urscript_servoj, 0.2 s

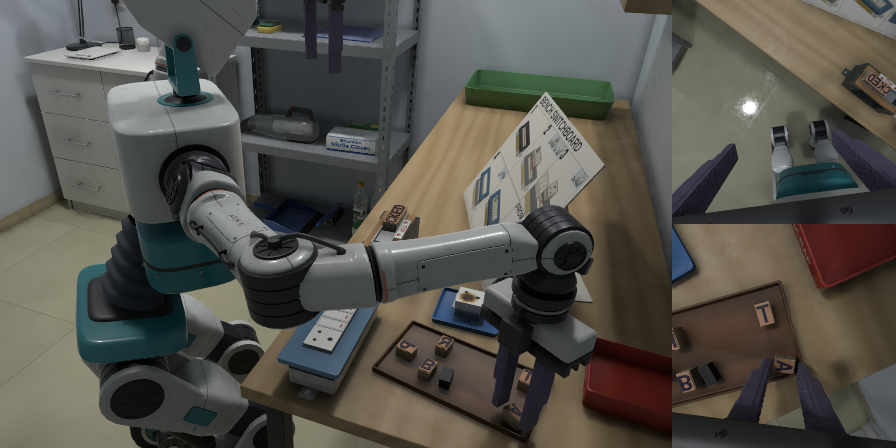R joints -26 96 33 73 -87 98 -24, 368 -640 34, 0 0 -100, 18 -98 0, 36. L joints 159 9 -124 70 -23 105 -132, 367 69 340, 0 0 -100, 0 -100 0, 128. Torso joints 195. Base. Camera -47 -1021 595, 33 81 -49, 93 -38 1
servoj([-0.4617, 1.6796, 0.5724, 1.2670, -1.5103, 1.7051, -0.4239]) # right
rq_move(184) # right
servoj([2.7817, 0.1647, -2.1563, 1.2210, -0.4015, 1.8261, -2.3063]) # left
rq_move(0) # left
set_torso([0.195])
set_base([0.000, 0.000, 0.0000])

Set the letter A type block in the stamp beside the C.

servoj([-0.4673, 1.6688, 0.5640, 1.2781, -1.5141, 1.6867, -0.4190]) # right
set_base([0.000, 0.000, -0.0001])
